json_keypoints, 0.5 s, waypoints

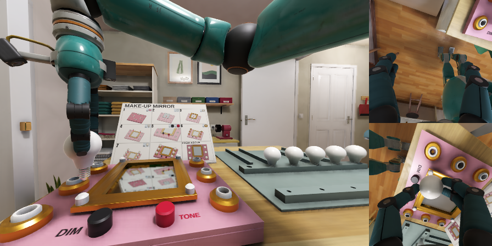R 420 53 142, -1 -1 -100, 96 27 -1, 40, tips 0 -29 145, 12 29 146, -12 29 146. L 320 301 218, 0 0 -100, 0 -100 0, 126, tips 0 75 145, 12 -74 147, -12 -74 147. Base. Head -20 2. Camera 186 -31 176, 94 -34 -3, -34 -94 0
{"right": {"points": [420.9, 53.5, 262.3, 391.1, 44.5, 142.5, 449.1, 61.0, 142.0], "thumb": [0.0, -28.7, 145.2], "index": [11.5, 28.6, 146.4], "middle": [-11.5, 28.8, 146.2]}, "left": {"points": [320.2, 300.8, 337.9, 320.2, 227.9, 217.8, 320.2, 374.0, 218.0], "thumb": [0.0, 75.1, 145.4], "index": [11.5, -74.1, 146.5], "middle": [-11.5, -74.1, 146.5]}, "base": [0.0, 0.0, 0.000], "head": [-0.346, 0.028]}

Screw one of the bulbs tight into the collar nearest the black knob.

{"right": {"points": [411.0, 112.3, 240.5, 390.4, 101.9, 120.6, 431.1, 123.1, 120.5], "thumb": [0.0, -17.1, 142.2], "index": [11.5, 19.1, 144.4], "middle": [-11.5, 19.1, 144.2]}, "left": {"points": [320.2, 300.9, 337.9, 320.2, 227.9, 217.9, 320.2, 374.0, 217.9]}, "base": [-0.1, -0.1, 0.000]}
